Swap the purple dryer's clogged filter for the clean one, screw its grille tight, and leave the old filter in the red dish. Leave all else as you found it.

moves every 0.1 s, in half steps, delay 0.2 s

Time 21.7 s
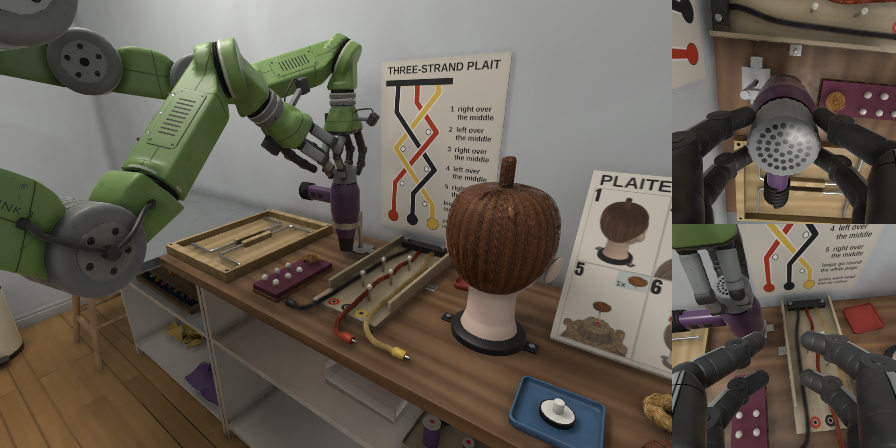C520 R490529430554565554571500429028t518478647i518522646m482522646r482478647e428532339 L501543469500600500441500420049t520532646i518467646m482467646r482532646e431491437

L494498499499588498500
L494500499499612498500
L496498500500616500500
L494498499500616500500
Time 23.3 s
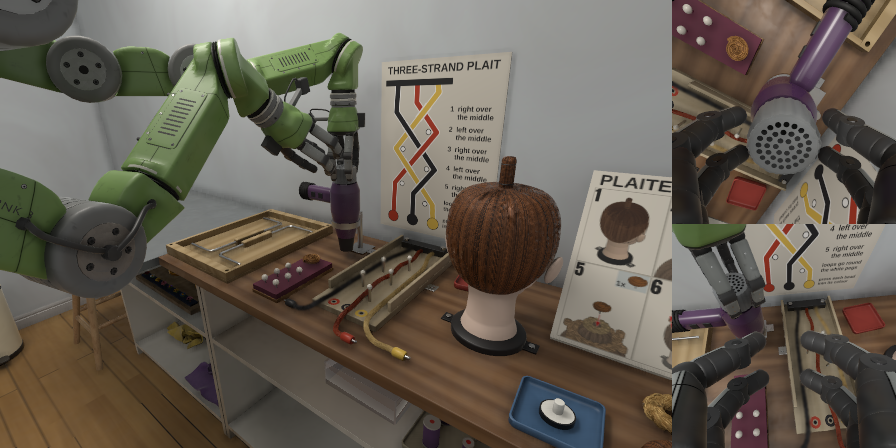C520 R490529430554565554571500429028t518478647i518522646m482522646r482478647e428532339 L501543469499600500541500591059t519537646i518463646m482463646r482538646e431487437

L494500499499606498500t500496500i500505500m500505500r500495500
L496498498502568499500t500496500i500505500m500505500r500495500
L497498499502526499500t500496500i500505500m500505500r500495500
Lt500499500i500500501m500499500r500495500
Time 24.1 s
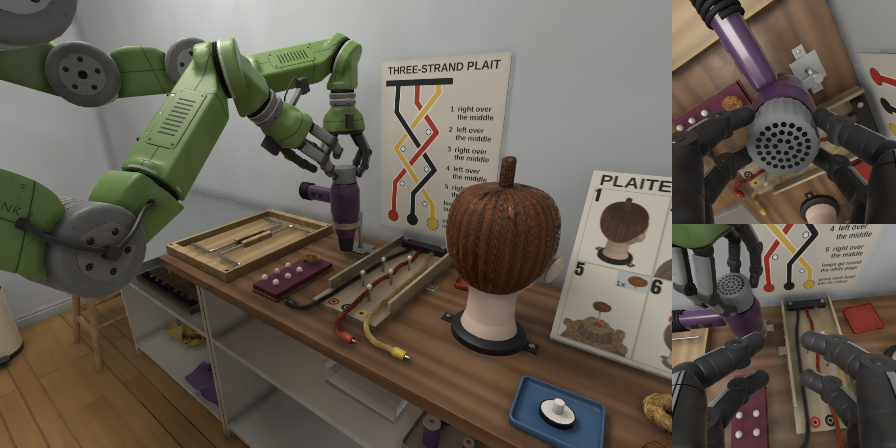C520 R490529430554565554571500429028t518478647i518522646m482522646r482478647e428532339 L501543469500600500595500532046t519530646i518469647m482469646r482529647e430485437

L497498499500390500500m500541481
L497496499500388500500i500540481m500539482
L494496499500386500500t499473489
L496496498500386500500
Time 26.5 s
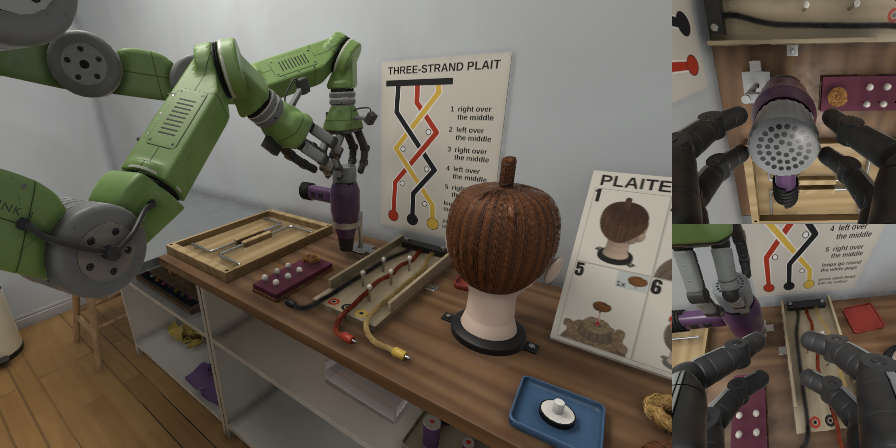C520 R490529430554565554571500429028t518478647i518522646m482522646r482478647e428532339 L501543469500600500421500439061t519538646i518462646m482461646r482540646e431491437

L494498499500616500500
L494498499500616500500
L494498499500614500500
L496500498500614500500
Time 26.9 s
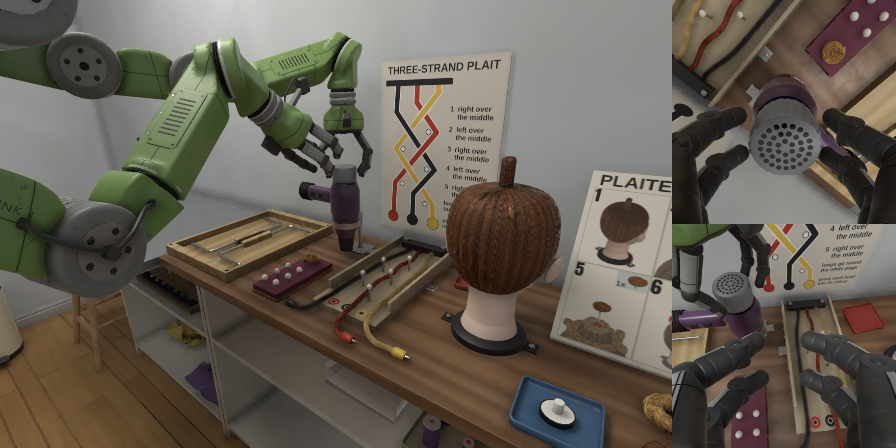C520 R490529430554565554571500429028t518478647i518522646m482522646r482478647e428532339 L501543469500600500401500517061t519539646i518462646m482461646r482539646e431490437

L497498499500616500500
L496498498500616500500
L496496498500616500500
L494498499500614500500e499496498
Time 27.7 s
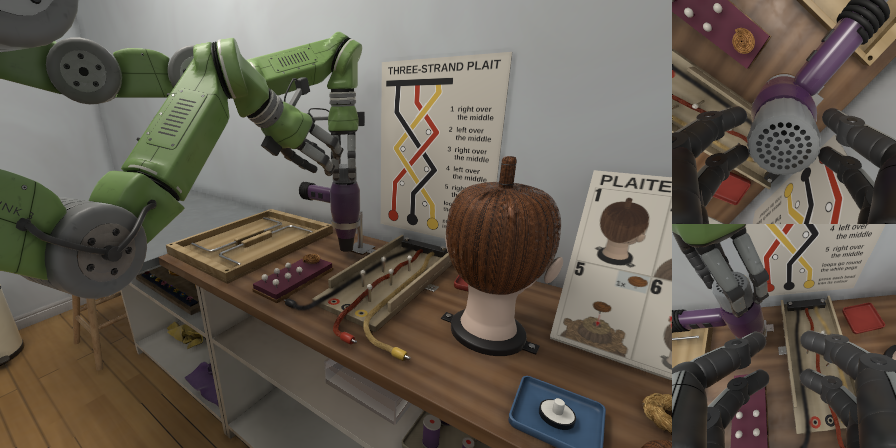C520 R490529430554565554571500429028t518478647i518522646m482522646r482478647e428532339 L501543469499600500526500597061t519539646i518462646m482461646r482539646e431487437

L497498499502614499500
L496498498500616500500t500497500i500503500m500503500r500497500
L496498498500616500500t500495500i500505500m500505500r500495500
Re501498502 L496498500500614500500e499498503
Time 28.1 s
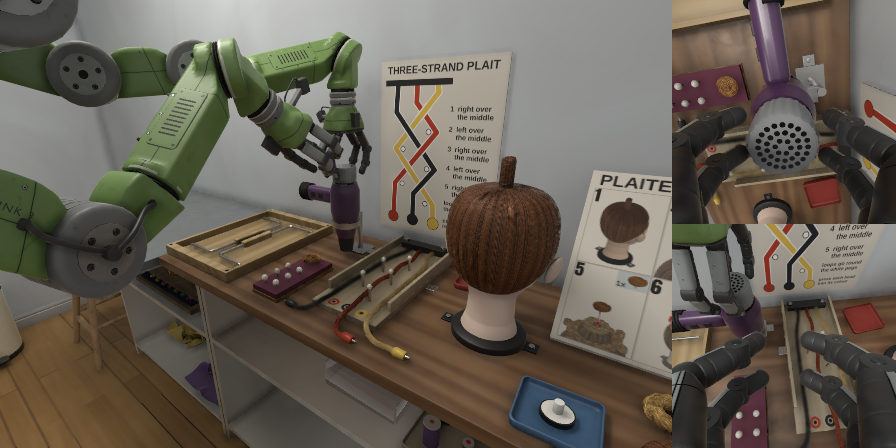C520 R490529430554565554571500429028t518478647i518522646m482522646r482478647e428532339 L501543469500600501589500545061t519538646i518462646m482461646r482539646e431484437

L496498500500614500500t500496500i500505500m500505500r500495500
Re501498502 L496498498500608500500t500496500i500505500m500505500r500495500e499506503
L496496498499570498500t500496500i500505500m500505500r500495500
Lt500496500i500505500m500505500r500496500
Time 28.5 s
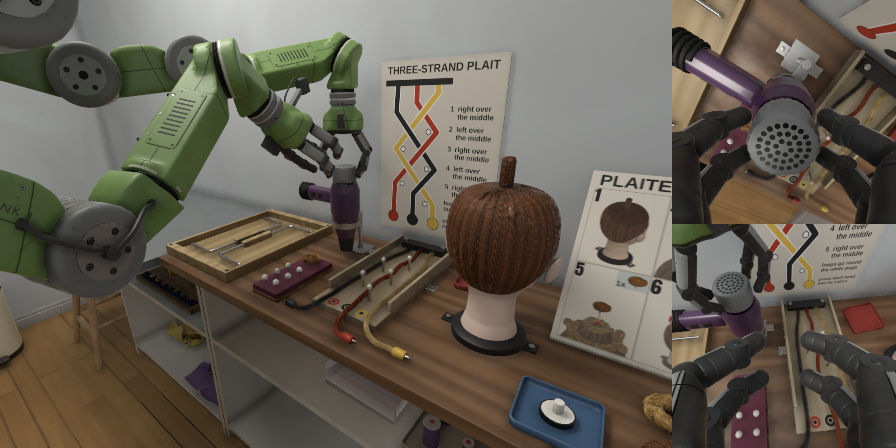C520 R490529430554565554571500429028t518478647i518522646m482522646r482478647e428532339 L501543469500600500594500465050t519533646i518467646m482467646r482534646e430484437

L496498500500504500500t500496500i500499500m500499500r500496500
Lt499500500i500501500m500501500r500499500
Lt500489498i500517496m500517496r500483496
L496500498500492500500t500478493i500534488m500534488r500468489
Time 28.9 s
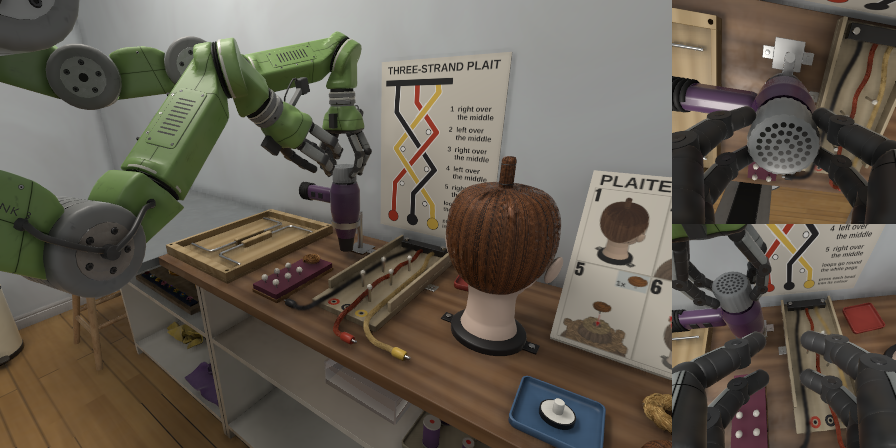C520 R490529430554565554571500429028t518478647i518522646m482522646r482478647e428532339 L501543469500600500584500446045t519530646i518468647m482469646r482530646e430484437

L496498498500456500500t500471488i500542480m500542480r500459481
L496498498500418500500i500541481
L496496498500398500500t499473489m500540481
L496496498500394500500i500540482r500461482
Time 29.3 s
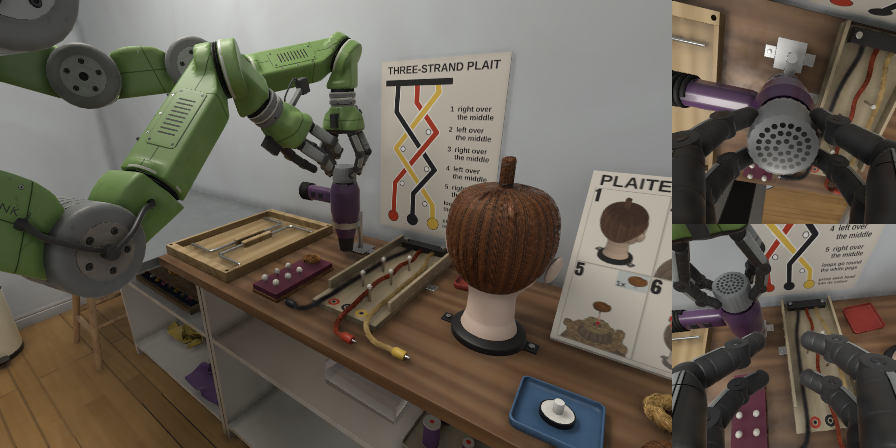C520 R490529430554565554571500429028t518478647i518522646m482522646r482478647e428532339 L501543469500600500596500473039t519527646i518472646m482472646r482527646e431486437

L496496498500392500500
L496496498502392499500
L496494498502394499500
L496494498500392500500
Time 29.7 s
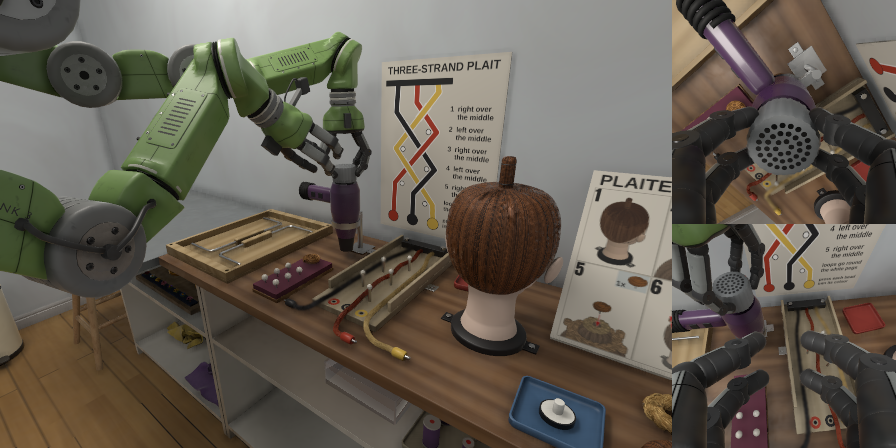C520 R490529430554565554571500429028t518478647i518522646m482522646r482478647e428532339 L501543469500600500592500540039t519527646i518472646m482472646r482527646e431489437

L496494498500392500500
L496494498500392500500
L496494498500394500500
L496494498500394500500
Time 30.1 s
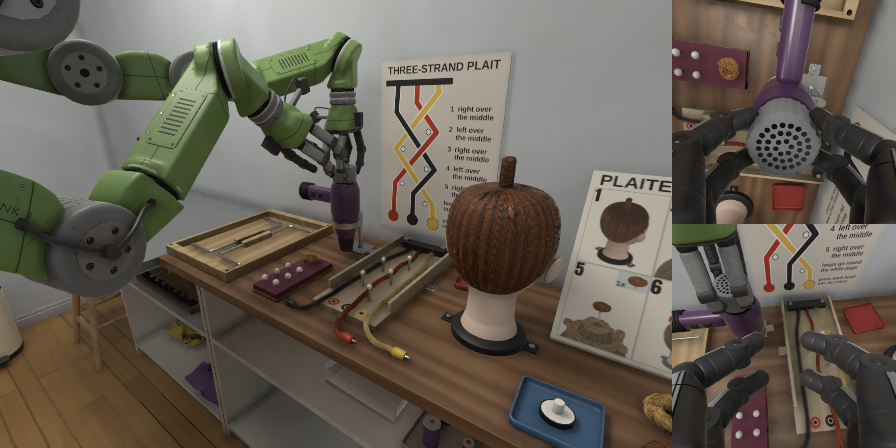C520 R490529430554565554571500429028t518478647i518522646m482522646r482478647e428532339 L501543469500600500538500593039t519527646i518472646m482472646r482527646e431490437

L496494498500392500500
L496492498500392500500
L496492498500394500500
L496492498502394499500
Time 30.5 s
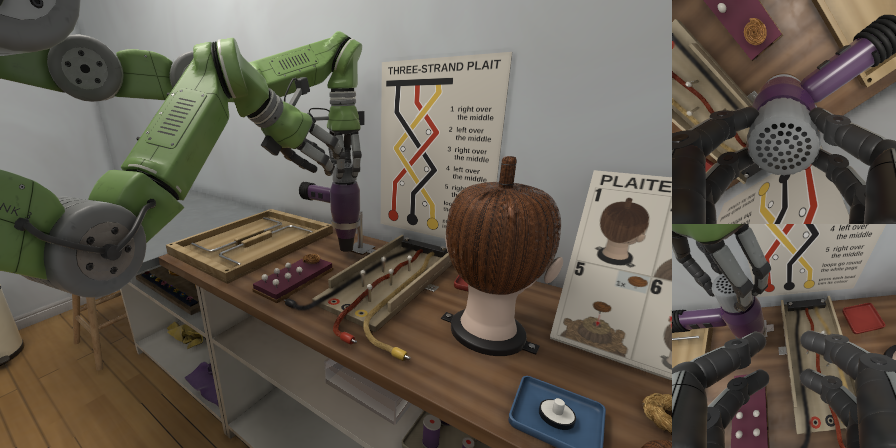C520 R490529430554565554571500429028t518478647i518522646m482522646r482478647e427532338 L501543469499600500462500593039t519527646i518472646m482472646r482527646e431490437

L496492498502392499500
L496492498500392500500
L496492498500394500500
L496492498500394500500
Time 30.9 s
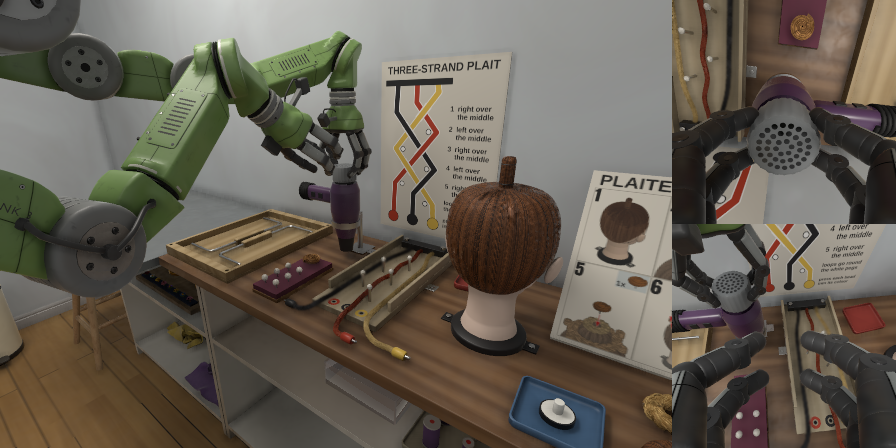C520 R490529430554565554571500429028t518478647i518522646m482522646r482478647e428532338 L501543469500600500408500540039t519527646i518472646m482472646r482528646e431491437

L496490498500394500500
L496490498500398500500
L496494498500434500500
hold
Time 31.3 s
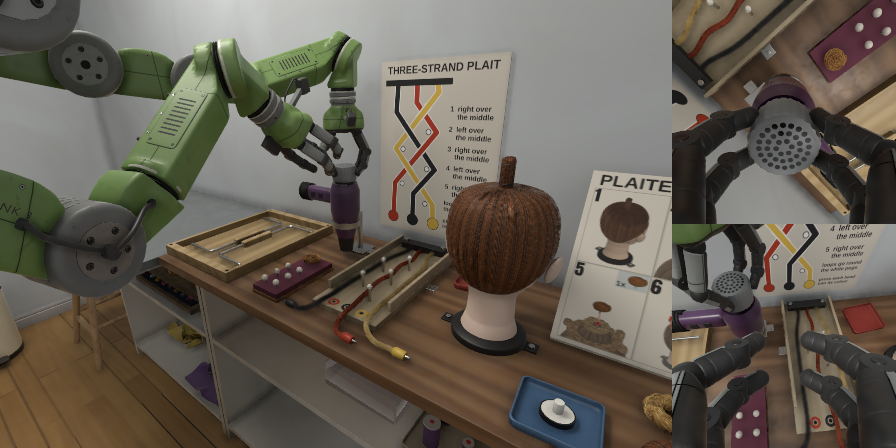C520 R490529430554565554571500429028t518478647i518522646m482522646r482478647e428532338 L501541469500600500406500465039t519527646i518472646m482472646r482528646e431490438

hold
hold
hold
hold
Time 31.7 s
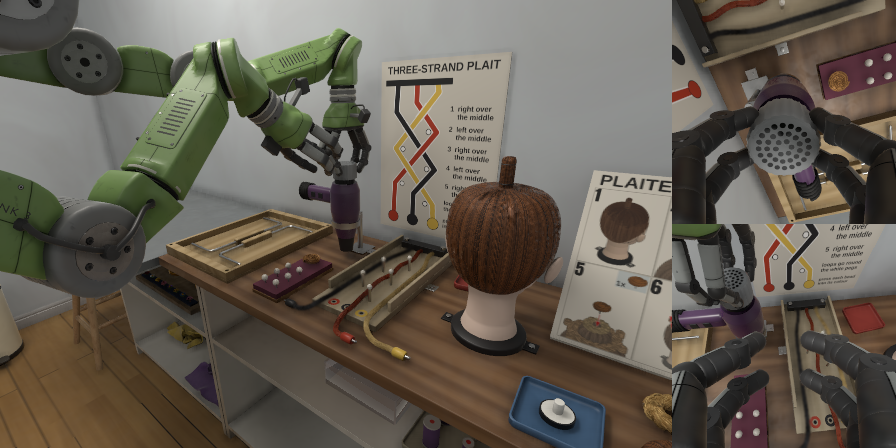C520 R490529430554565554571500429028t518478647i518522646m482522646r482478647e428532339 L501541469500600499415499447039t519527646i518472646m482472646r482527646e431490438

Re498490497 L494494499e497490499
L494488499
L494478499
L493474500502500499500
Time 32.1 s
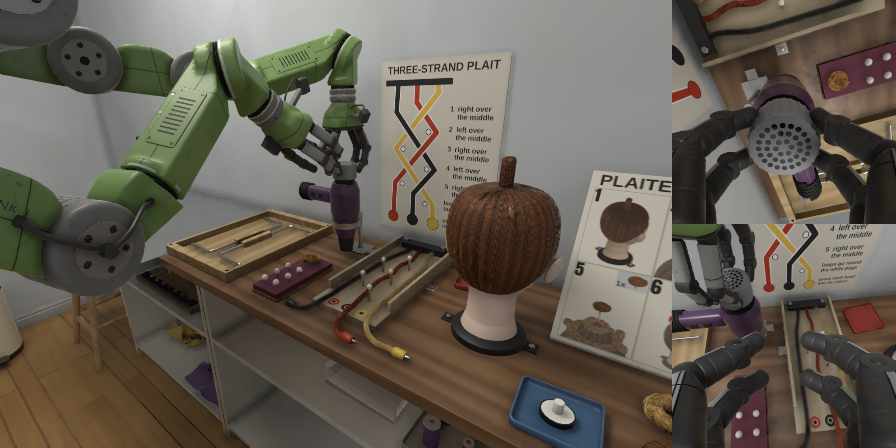C520 R490529430554564554571500429028t518478647i518522646m482522646r482478647e427530338 L501540469500600500415500448039t519527646i518472646m482472646r482527646e431489438

L488468507504500495500
R498498501 L477474516507500493500
R500502512500504500500 L458486535513500487500
R507506526500508500500 L443496552519500481500
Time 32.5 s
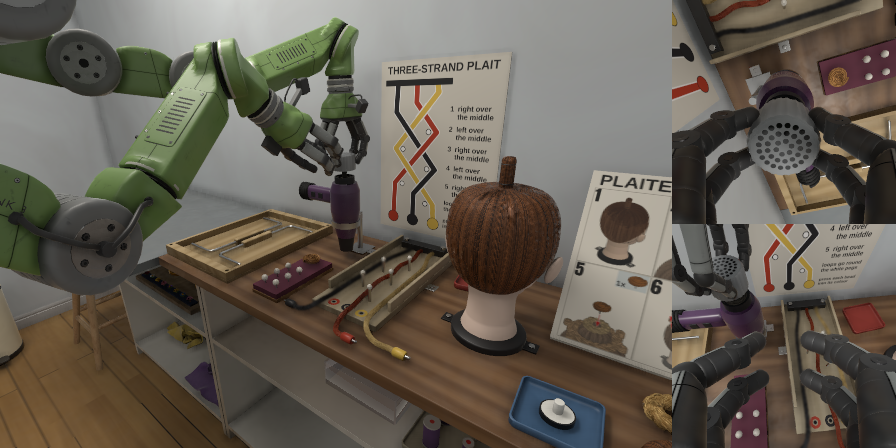C520 R490529430554565554570500429028t518478647i518522646m482522646r482478647e427531338 L499535472504600504415505448038t520527646i518473646m482473646r482527646e430493438

R518510548500514500500 L430504565523500476500
R530512564501520497500 L423506573525500475500
R538510577501520497500 L424508578526500474500
R540508583502518499500 L425506580527500476500
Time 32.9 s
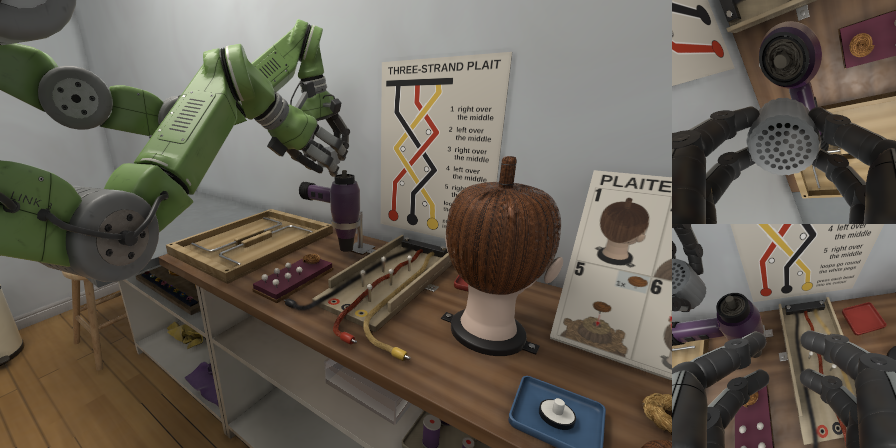C520 R494531439559565548563500423028t518478647i518522646m482522646r482478647e431530347 L487535484519596518417526450038t520527646i518473646m482473646r482527646e417514439

R530502587502516499500 L427504576527498476500
R514500588502514499500 L431502571526498474500
R500498580502510499500 L438502564525500475500
R489498570502508499500 L447500554524500478500
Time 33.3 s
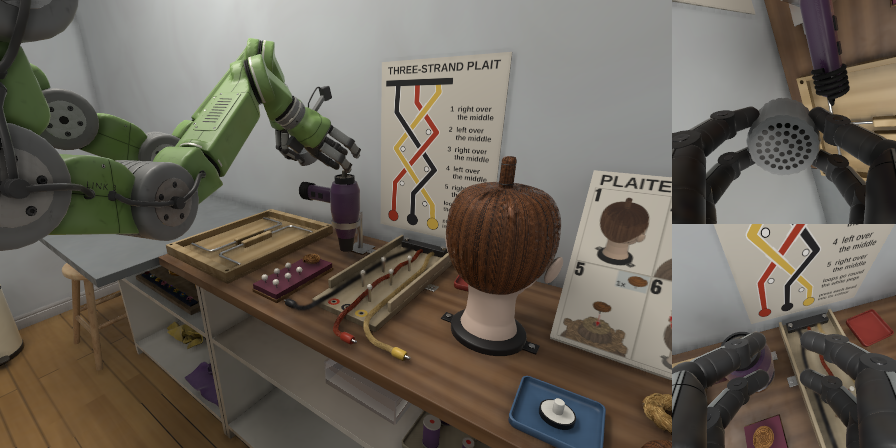C520 R502533459565565540553500415028t518478647i518522646m482522646r482478647e437525365 L471536503539584537426553458038t520527646i518473646m482473646r482527646e402529441

R487496548 L462498538518500484500
R490496530 L476498522511500488500
R495498510 L488498507506500494500
R498500501500500500500 Li501539482m501539482r501461482
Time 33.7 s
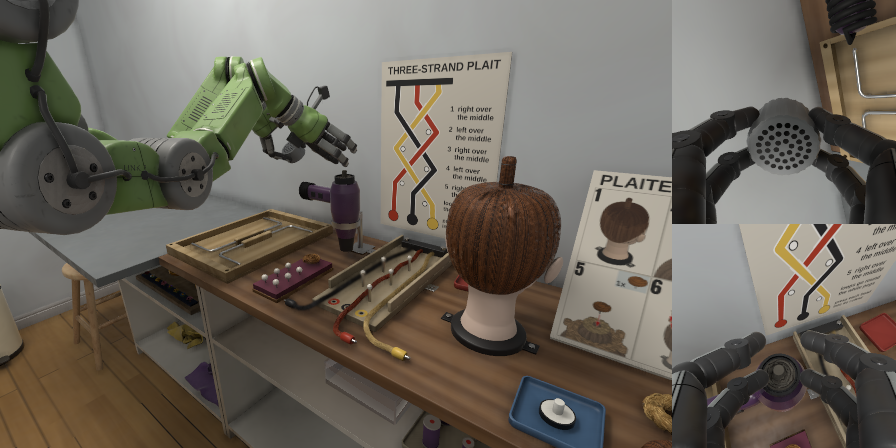C520 R500533468567564538550499414028t518478647i518522646m482522646r482478647e437521375 L465536510547576545432564464038t520527646i518473646m482473646r482527646e392537440

hold
L501500497
hold
hold
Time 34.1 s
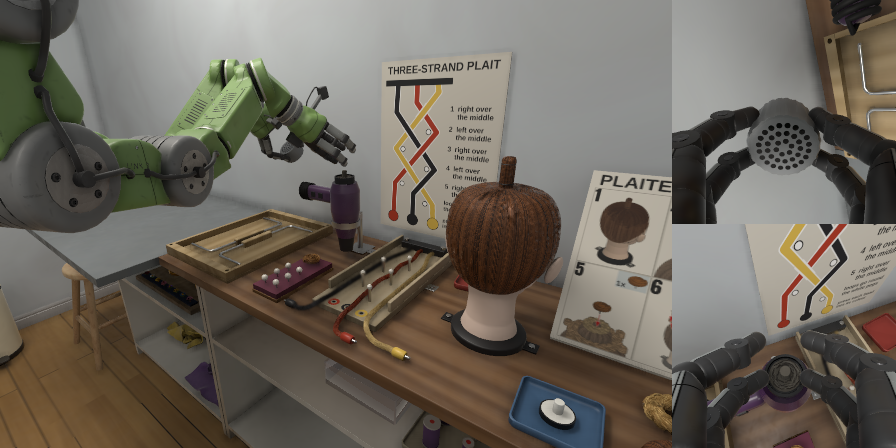C520 R500533468566564538550499413028t518478647i518522646m482522646r482478647e437521375 L464536511548575546433565465038t520527646i518472646m482473646r482527646e392537439

L501498497502500499500
R500496496 L502498496
L502498496
R501498497 Li501539482m501539482r501461482
Li501539482m501539482r501461482
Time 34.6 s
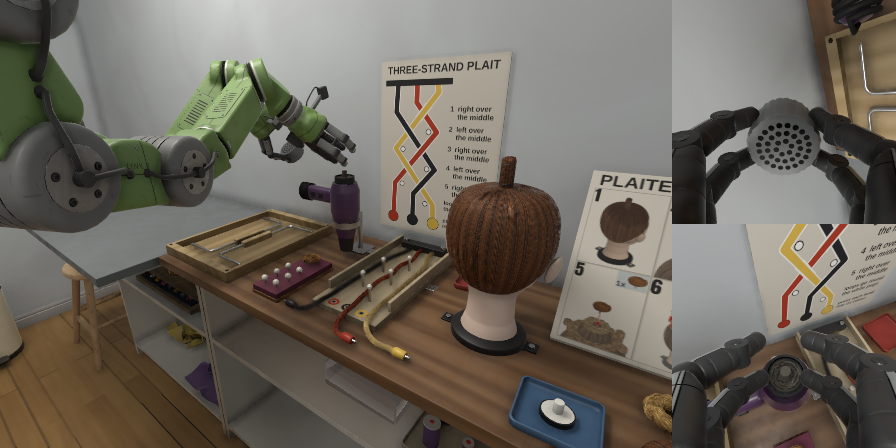C520 R500533468567564538550499414028t518478647i518522646m482522646r482478647e437521375 L465536511548574547433565465038t520527646i518472646m482473646r482527646e392537439

Li501539482m501539482r501461482
R502502499t500502500i500498500m500498500r500503499 Li501539482m501539482r501461482
R506512501t500505498i500493498m500493498r500509497 Li501539482m501539482r501461482
R511522503t500501500i500498500m500498500r500503500 Li501539482m501539482r501461482
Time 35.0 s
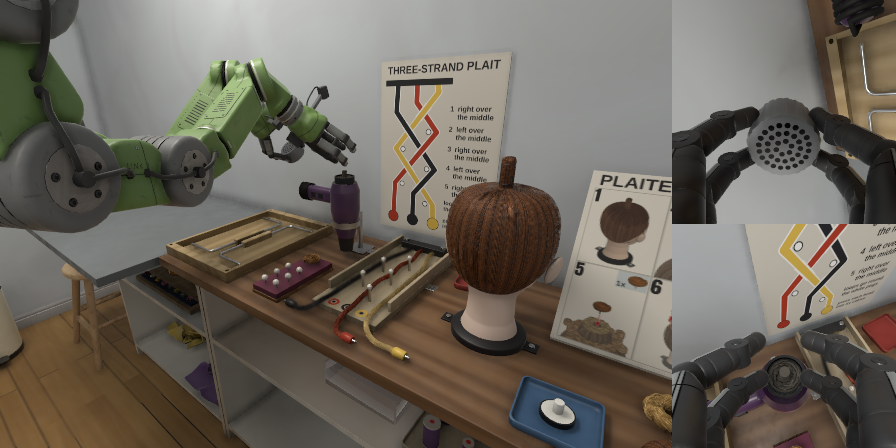C520 R500533468566564538550499414028t518478647i518522646m482522646r482478647e437521375 L465536511548574547433565465038t520527646i518472646m482473646r482527646e392537439

R515530505t500504499i500494499m500494499r500506499 Li501539482m501539482r501461482
R512528504503500501500t500502501i500498501m500498501r500501501 Li502539482m502539482r502461482
R507518503t500503501i500497501m500497501r500503501 Li502539482m502539482r502461482
R502510499t500503501i500497501m500497501r500503501 Li502539482m502539482r502461482
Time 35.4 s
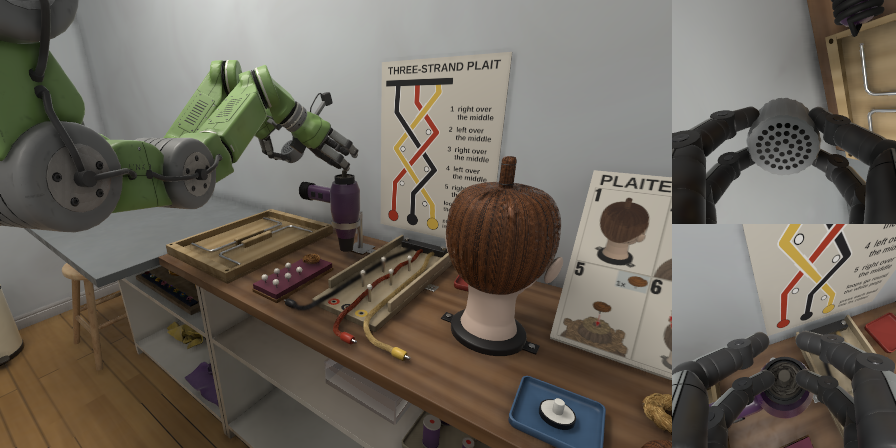C520 R503538470566564538550500413017t518483646i518516646m482516646r482485646e438522376 L465536511548574547433565465038t520527646i518472646m482473646r482527646e392537439

Rt500504500i500496500m500496500r500504500 Li502539482m502539482r502461482
Rt500505500i500495500m500495500r500505500 Li502539482m502539482r502461482
Rt500505500i500495500m500495500r500505500 Li502539482m502539482r502461482
Rt500505500i500495500m500500499r500500499 Li502539482m502539482r502461482
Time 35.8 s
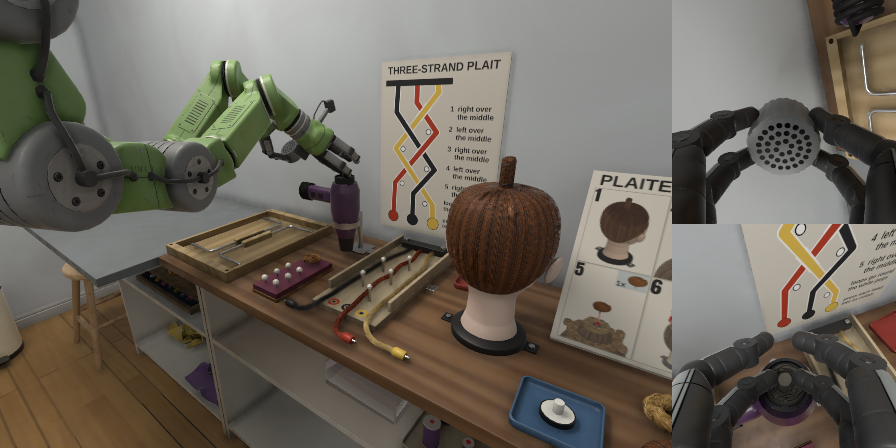C520 R503540470566564539550500413011t518486647i518513646m482513647r482487647e438523375 L465536511548574547433565465038t520527646i518472646m482473646r482527646e392537439

Rt500505500i500495500m500500499r500500499 Li502539482m502539482r502461482
R501496497t500505500i500495500 Li502539482m502539482r502461482
R501490497t500501499i500498499m500496499r500504499 Li502539482m502539482r502461482
R499482498t500503497i500494496m500491497r500509497 Li502539482m502539482r502461482
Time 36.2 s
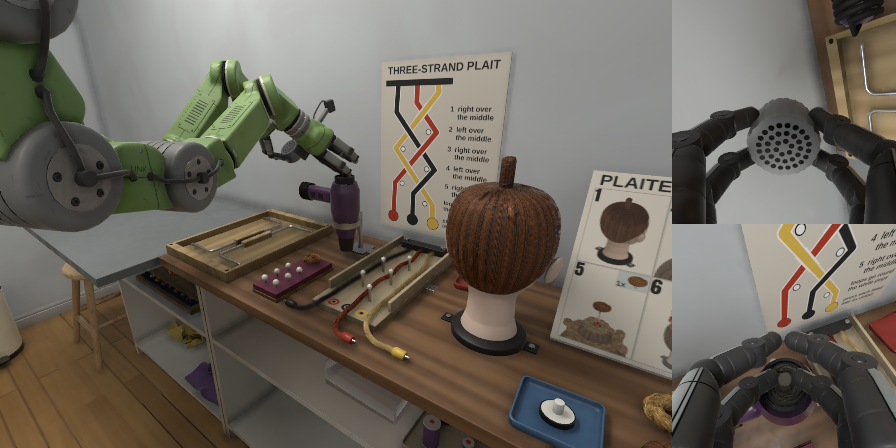C520 R503540470566564539550500413000t518492647i518507647m482513647r482487647e439523375 L465536511548574547433565465038t520527646i518472646m482473646r482527646e392537439

R498474497t500502498i500495497m500493498r500507498 Li502539482m502539482r502461482
R507470496t500502499i500497498m500495498r500506498 Li502539482m502539482r502461482
R524472490m500495498 Li502539482m502539482r502461482
R551482483500504500500 Lt498473489i502539482m502539482r502461482
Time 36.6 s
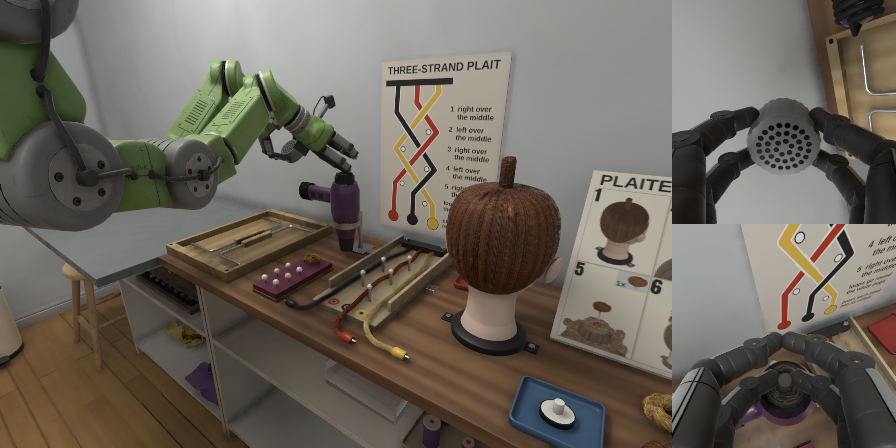C520 R503536470566564539550501414000t518493646i518506645m482512646r482489647e439521376 L465536511548574547433565465038t520527646i518472646m482473646r482527646e392537439

R576496474500506500500i500497499 Li502539482m502539482r502461482
R592510466500506500500 Li502539482m502539482r502461482
R599524458500506500500 Li502539482m502539482r502461482
R597534452500508500500i500497499 Li502539482m502539482r502461482
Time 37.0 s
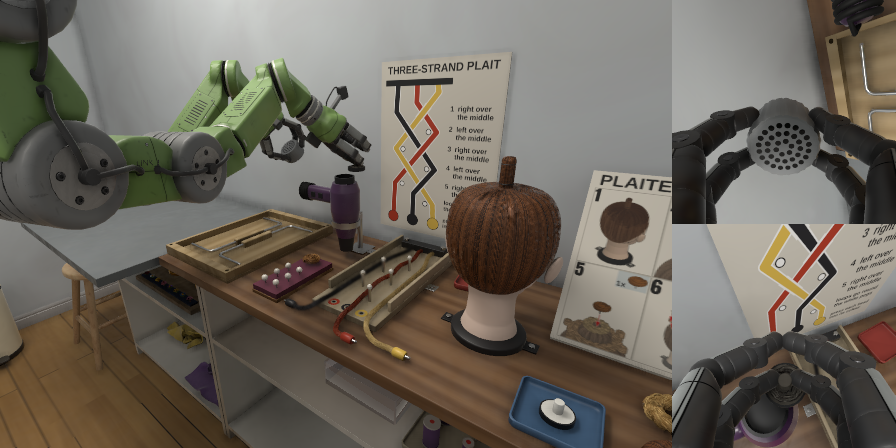C520 R515534466567564537548500412000t518493646i518506646m482512646r482489647e445520376 L465536511548574547433565465038t519527646i518472646m482473646r482527646e392537439

R592544448500508500500 Li502539482m502539482r502461482
R588550445502508499500 Li502539482m502539482r502461482
R583556444501510497500 Li502539482m502539482r502461482
R578562444501510497500 Li502539482m502539482r502461482
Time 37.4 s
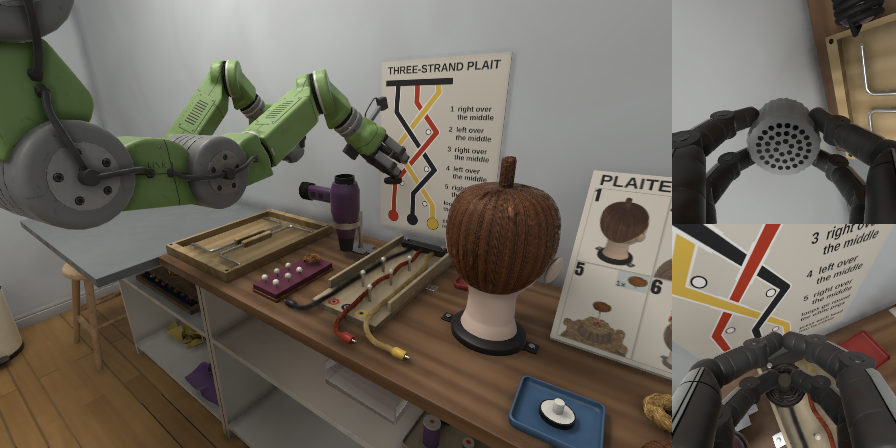C520 R536542456569565533543500410000t518493646i518506646m482512646r482489647e452522373 L465536511548574547433565465038t519527646i518472646m482473646r482527646e392537439

R576566444500510500500 Li502539482m502539482r502461482
R573568443500512500500 Li502539482m502539482r502461482
R570572445502514499500 Li502539482m502539482r502461482
R568574446501516497500 Li502539483m502539483r502461482
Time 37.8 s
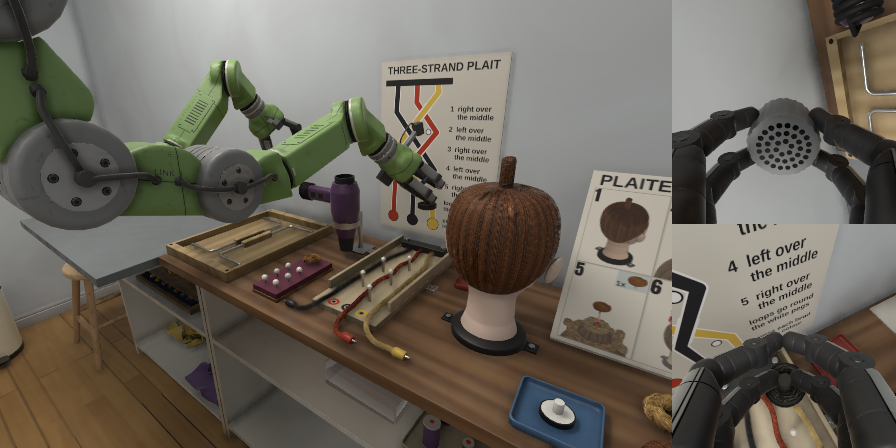C520 R552555445571565528536500407000t518493646i518506646m482512646r482489647e458525369 L465536511548574547433565465038t519527646i518472646m482473646r482527646e392537439

R567574449499518498500 Li502539483m502539483r502461482
R565570453500520500500 Li502539482m502539482r502461482
R559562459502520499500 Li502539482m502539482r502461482
R547550469501518497500 Li502539482m502539482r502461482
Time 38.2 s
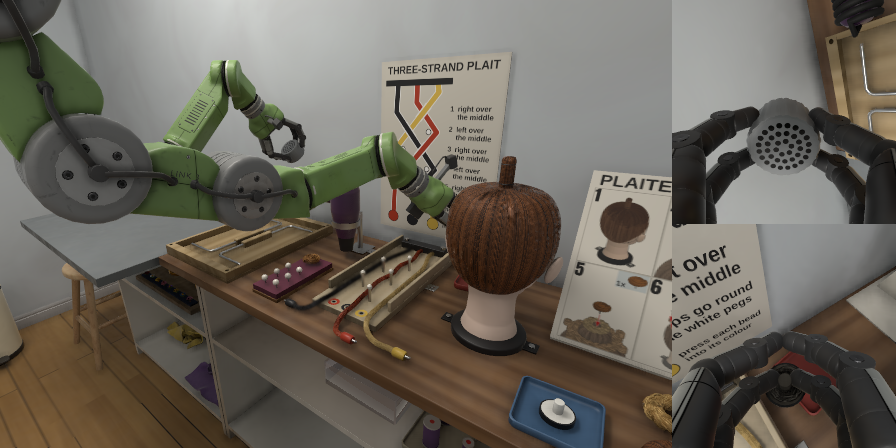C520 R569573432574565517523500403000t518493646i518506646m482512646r482489647e465526370 L465536510548574547433565465038t519527646i518472646m482473646r482527646e392537439

R531532481499514498500 Li502539483m502539483r502461482
R514516492500508500500 Li502539483m502539483r502461482
R502504496 Li502539483m502539483r502461482
Li502539482m502539482r502461482
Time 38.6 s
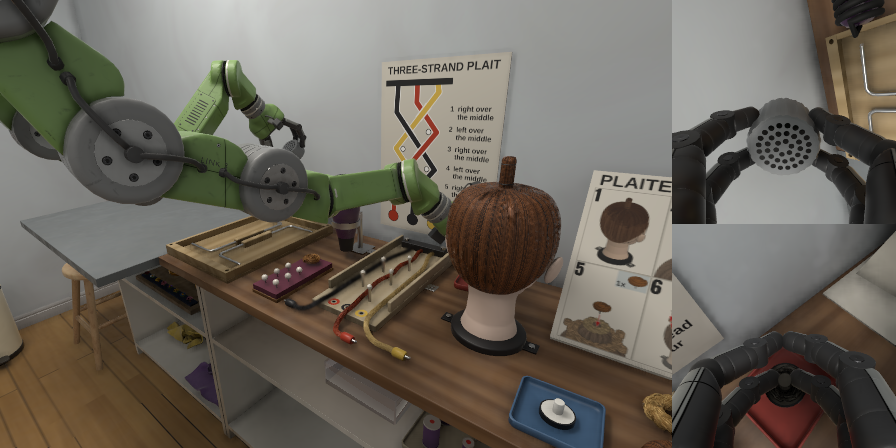C520 R577581428576564510513500401000t518493646i518506646m482512646r482489647e471523373 L465536510548574547433565465038t519527646i518472646m482473646r482527646e392537439

Li502539482m502539482r502461482
Li502539483m502539483r502461482
Li502539483m502539483r502461482
Li502539483m502539483r502461482
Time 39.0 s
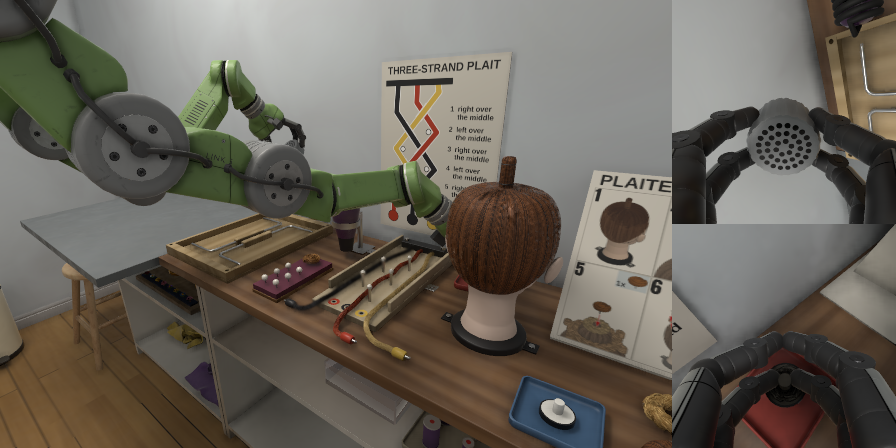C520 R577581428576564510513500401000t518493646i518506646m482512646r482489647e471523373 L465536510548574547433565465038t519527646i518472646m482473646r482527646e392537439

Li503539483m502539483r502461482
Li503539483m503539483r502461482
Li503539483m503539483r503461482
Li503539483m503539483r503461482
Li503539483m503539483r503461482
R497500499 Li503539483m503539483r503461482
R498508497 Li503539483m503539483r503461482
R498520497 Li503539483m503539483r503461482
R499532494 Li503539483m503539483r503461482
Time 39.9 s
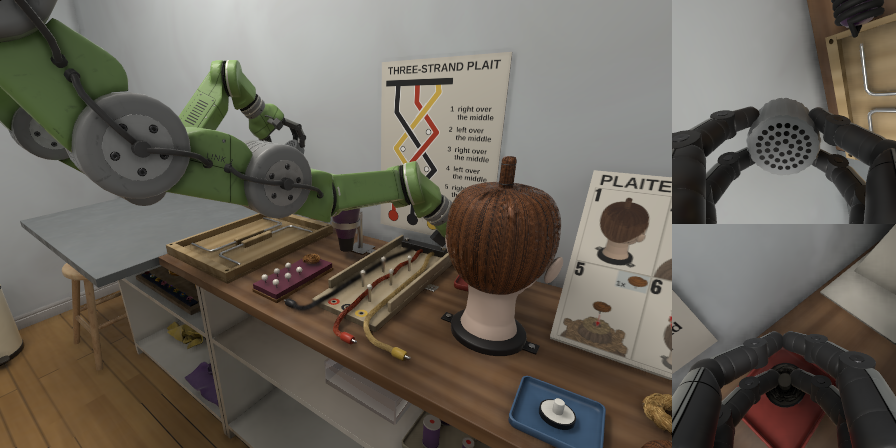C520 R577582428576564510513500401000t518493646i518506646m482512646r482489647e472523373 L465536510548574547433565465038t519527646i518472646m482473646r482527646e392537439

R499536494r500505498 Li503539483m503539483r503461482
R500528496t500498500i500501500m500498499r500502499 Li503539483m503539483r503461482
R498516497t500491501i500509501m500504500r500495500 Li503539483m503539483r503461482
Rt500487501i500514501m500508500r500491500 Li503539483m503539483r503461482
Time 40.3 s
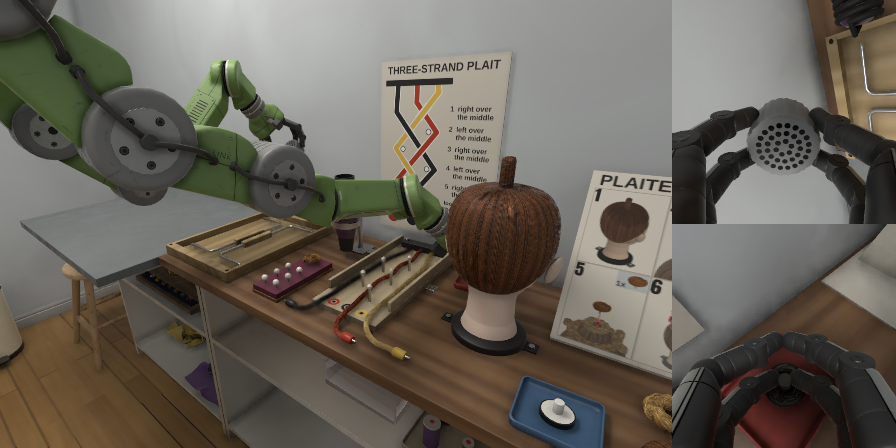C520 R577589427576564510513500401000t518492646i518507646m482513646r482488647e473524374 L465536510548574547433565465038t519527646i518472646m482473646r482527646e392537439

R496498498m500508500r500491500 Li503539483m503539483r503461482
Rt500494500i500508500r500494500 Li503539483m503539483r503461482
Li503539483m503539483r503461482
R499490498 Li503539483m503539483r503461482
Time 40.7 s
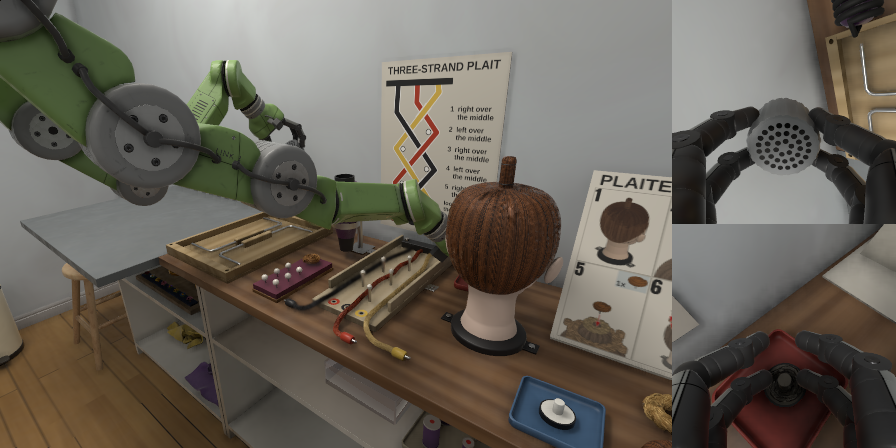C520 R577590427576564510513500401024t518480647i518519647m482520646r482480647e473524374 L465536510548574547433565465038t519527646i518472646m482473646r482527646e392537439

R494482499 Li503539483m503539483r503461482
R478468499501502497500 Li503539483m503539483r503461482
R454458502501502494500 Li503539483m503539483r503461482
R428452505501502490500 Li503539483m503539483r503461482
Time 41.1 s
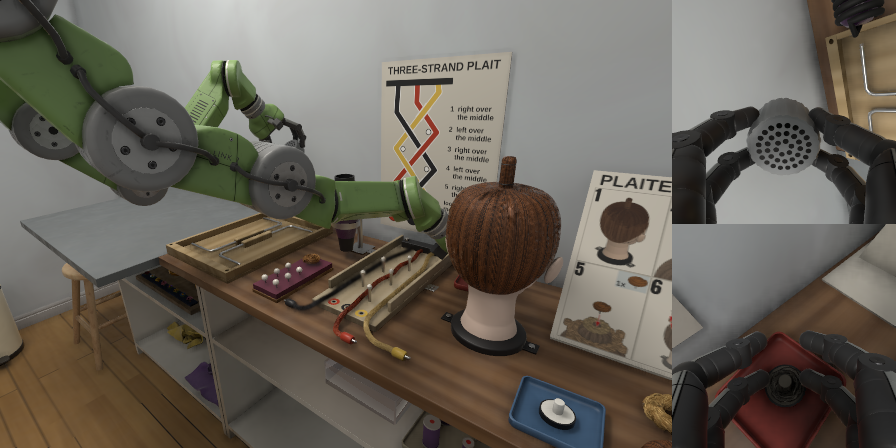C520 R575585427577564509512500401026t518479647i518521646m482521646r482479646e471525372 L465536511548574547433565465038t519527646i518472646m482473646r482527646e392537439

R407452501500504488500 Li503539483m503539483r503461482
R395456490500506488500 Li503539483m503539483r503461482
R392462477501508490500 Li503539483m503539483r503461482
R396472461502510492500 Li503539483m503539483r503461482
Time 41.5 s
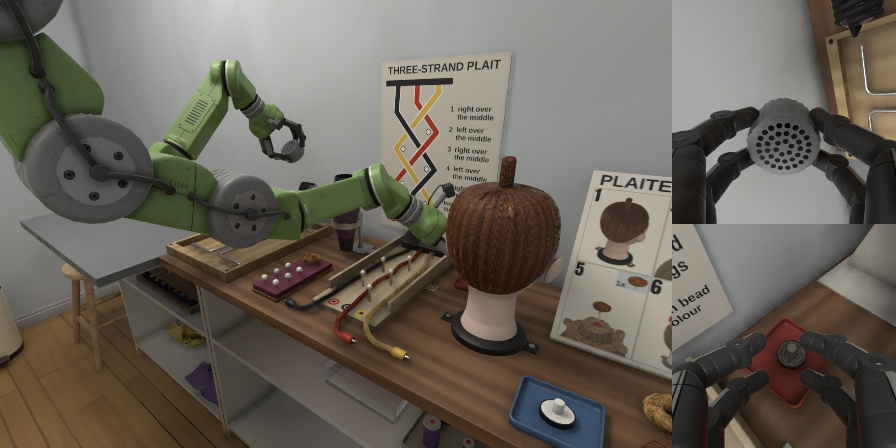C520 R558577427581558508510500401026t518479647i518521646m482521646r482479646e455534365 L465536510548574547433565465038t519527646i518472646m482473646r482527646e392537439

R405478446500512493500 Li503539483m503539483r503461482
R422486431498514497500 Li503539483m503539483r503461482
R437492421499514498500e451528443 Li503539483m503539483r503461482e501496502
R453498409499514503500e457538442 Li503539483m503539483r503461482e500496500
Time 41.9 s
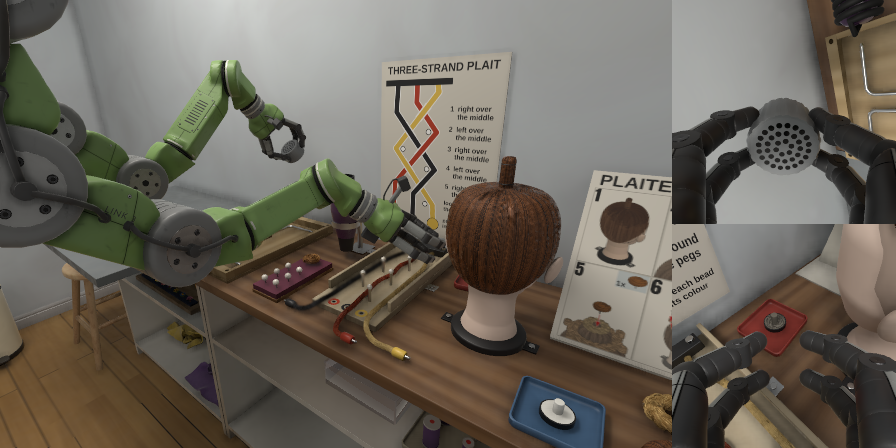C520 R539572417584555503503500400026t518479647i518521646m482521646r482479646e440540353 L465536510548574547433565465038t519527646i518472646m482473646r482527646e392537439

R466504396499514506500 Li503539483m503539483r503461482
R484510387500510507500 Li503539483m503539483r503461482
R498514383500504507500 Li503539483m503539483r503461482
R514520383499494510500 Li503539483m503539483r503461482
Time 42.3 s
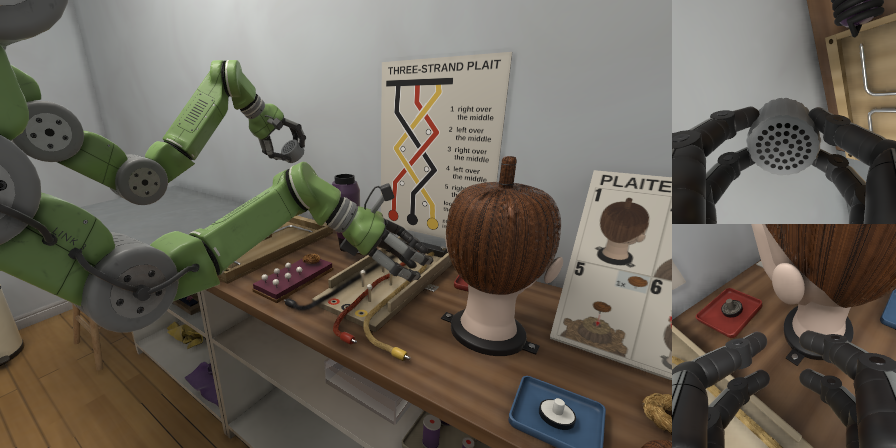C520 R531572396582558496495501400026t518479647i518521646m482521646r482479646e431545340 L465536511548574546433565465038t519527646i518472646m482473646r482527646e392537439

R525522385498486513500 Li503539483m503539483r503461482
R538524390499478510500 Li503539483m503539483r503461482
R546524396499474510500 Li503539483m503539483r503461482
R556522400498470508500 Li503539483m503539483r503461482
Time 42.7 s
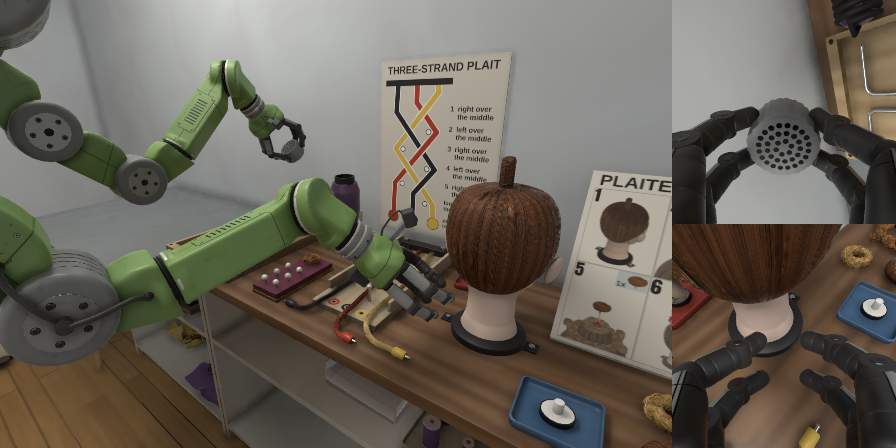C520 R536577373577564504505500400026t518479647i518521646m482521646r482479646e422545331 L465536510548574547433565465038t519527646i518472646m482473646r482527646e392537439

R565516403498466504500 Li503539483m503539483r503461482
R574512407500464500500 Li503539483m503539483r503461482
R580508413501464497500 Li503539483m503539483r503461482
R576502422500468496500 Li503539483m503539483r503461482
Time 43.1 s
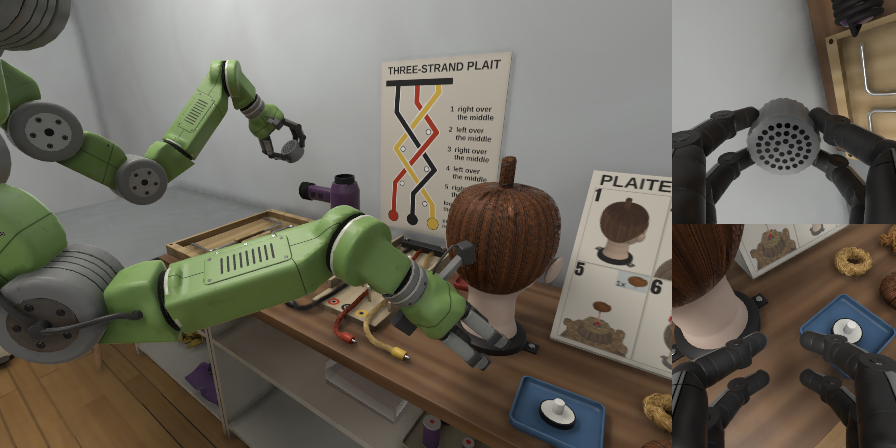C520 R551582351571567524531501405026t518479647i518521646m482521646r482479646e428545334 L465536511548574547433565465038t519527646i518472646m482473646r482527646e392537439

R571498432501472494500 Li503539483m503539483r503461482
R554498450502478496500 Li503539483m503539483r503461482
R534498467501486497500 Li503539483m503539483r503461482
R516496483499492498500 Li503539483m503539483r503461482
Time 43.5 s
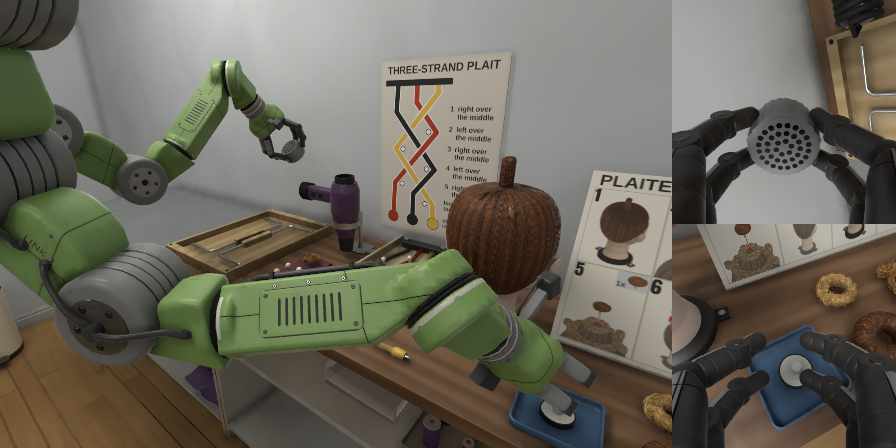C520 R564582340567565536547501412026t518479647i518521646m482521646r482479646e446544330 L465536510548574547433565465038t519527646i518472646m482473646r482527646e392537439

R504496495 Li503539483m503539483r503461482
Li503539483m503539483r503461482
Li503539483m503539483r503461482
Li503539483m503539483r503461482
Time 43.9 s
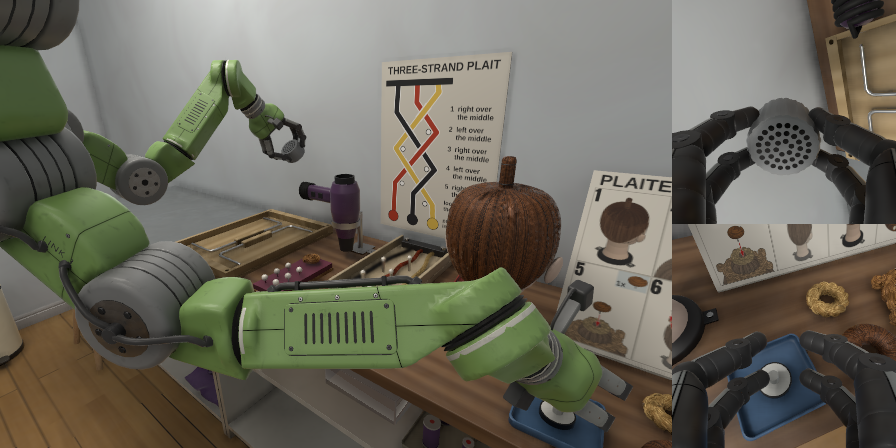C520 R566582338566564539550500414026t518479647i518521646m482521646r482479646e449543328 L465536510548574547433565465038t519527646i518472646m482473646r482527646e392537439

Li503539483m503539483r503461482
R497502502t500501500i500499500m500499500r500501500 Li503539483m503539483r503461482
R497510511t500505498i500494498m500494498r500507498 Li504539483m503539483r503461482
R497518518t500501500i500499500m500499500r500501500 Li504539483m504539483r503461482
R499528517 Li504539483m504539483r503461482
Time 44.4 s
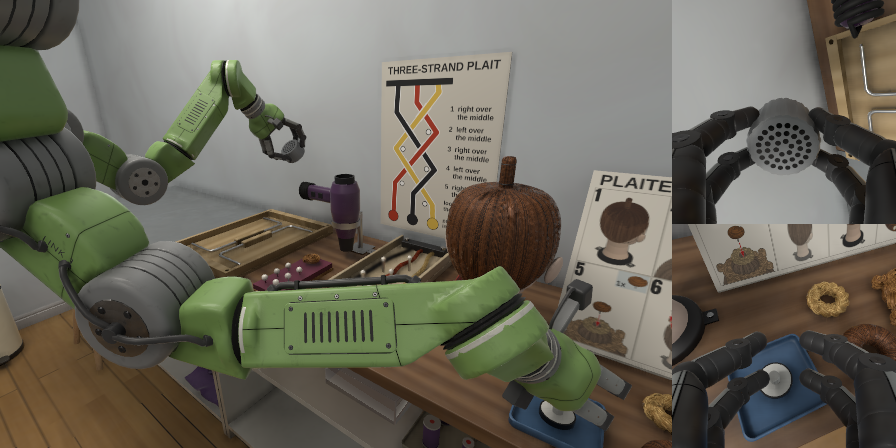C520 R566583338566564539550500413025t518480647i518520646m482521646r482479646e449543329 L465536510548574547433565465038t519527646i518472646m482473646r482527646e392537439

R503530512t500502501i500499501m500499501r500501501 Li504539483m504539483r504461482
R503524508t500504501i500496501m500497501r500504501 Li504539483m504539483r504461482
R499512503t500505500m500496500 Li504539483m504539483r504461482
Rt500505500i500495500m500495500r500505500 Li504539483m504539483r504461482
